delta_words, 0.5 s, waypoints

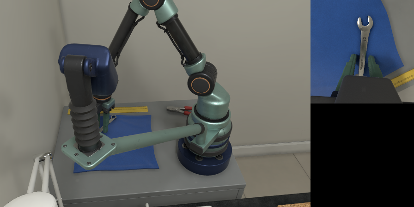R -173 707 769, -9 100 3, -87 -9 48, 26. Camera 728, 2 61 79, 100 -3 0

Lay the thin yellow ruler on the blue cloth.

R left 3 up 60 away 33 tipaway 1 cw 15 tipleft 7
